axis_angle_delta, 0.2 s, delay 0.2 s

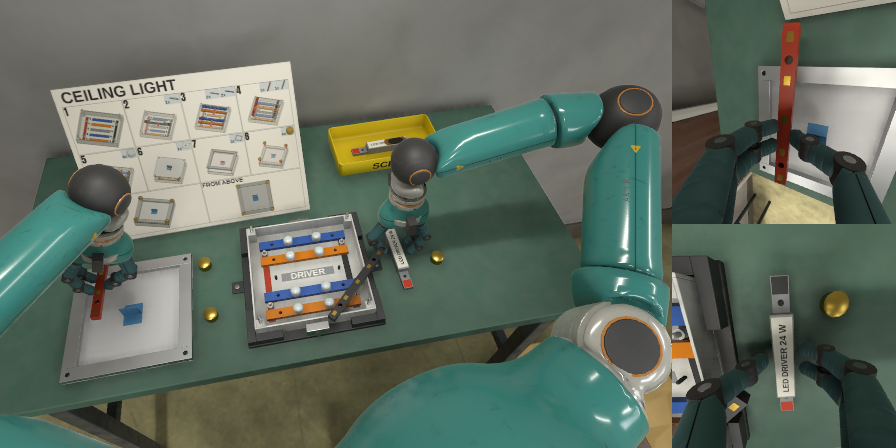R 437 -150 24, -1 -1 -100, -20 -98 1, 33, tips 0 -26 145, 12 24 147, -12 24 147. L 545 366 81, 8 37 -93, -21 -90 -38, 8, tips 0 13 145, 12 -12 146, -12 -13 145. Base. Camera 65 158 738, 53 -25 -81, -41 -91 1

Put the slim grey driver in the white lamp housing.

right position: 0.0 0.0 0.0; gripper: 2.3; thumb: 0.0 0.4 0.0; index: 0.0 -0.5 0.0; middle: 0.0 -0.5 0.0
left position: 0.0 0.0 0.0; gripper: 0.0; thumb: 0.0 -2.9 -1.8; index: 0.0 2.4 -1.1; middle: 0.0 2.1 -0.9
